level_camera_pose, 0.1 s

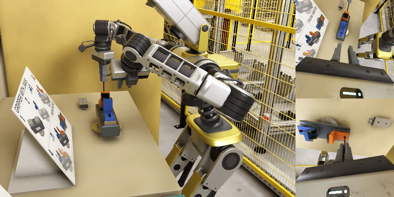R -173 422 1326, 0 100 0, -58 0 82, 4. L -65 339 1010, -20 71 67, 96 0 29, 22. Base. Camera 611, 1 36 93, 100 -3 0
R457606582500600500442500582004 L484585503480571567596500529022 B500500500

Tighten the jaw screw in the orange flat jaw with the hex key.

R457606581500600500432500573000
